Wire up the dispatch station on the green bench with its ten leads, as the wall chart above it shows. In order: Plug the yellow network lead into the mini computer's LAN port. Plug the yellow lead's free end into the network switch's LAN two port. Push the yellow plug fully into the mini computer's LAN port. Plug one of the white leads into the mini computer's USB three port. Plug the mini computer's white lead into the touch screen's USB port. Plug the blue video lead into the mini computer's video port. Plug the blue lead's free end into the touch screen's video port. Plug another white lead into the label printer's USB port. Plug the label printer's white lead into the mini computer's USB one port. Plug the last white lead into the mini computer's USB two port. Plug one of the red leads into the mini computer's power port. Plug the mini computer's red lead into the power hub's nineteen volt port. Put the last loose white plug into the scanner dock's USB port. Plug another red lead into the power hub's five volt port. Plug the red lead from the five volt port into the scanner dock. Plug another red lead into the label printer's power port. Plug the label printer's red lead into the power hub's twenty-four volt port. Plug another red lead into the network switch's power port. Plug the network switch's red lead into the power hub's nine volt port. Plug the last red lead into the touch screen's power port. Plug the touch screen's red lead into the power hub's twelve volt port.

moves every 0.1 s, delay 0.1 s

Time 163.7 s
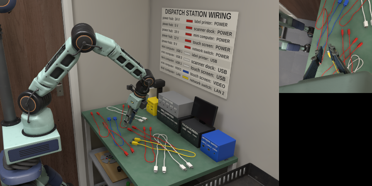C520 R489651545466592521552500585025e446534497

R518536483501487502500
R513529487
R507520493500499499500
R502509497
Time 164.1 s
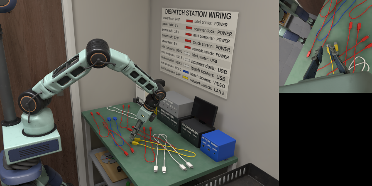C520 R495665539460590516537500593025e460549495

R501503499
hold
hold
hold
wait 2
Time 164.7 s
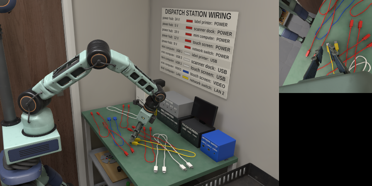C520 R496666539461591516537500593025e461550495

R502506503
R505512506
R506519506
R505522505500501500500
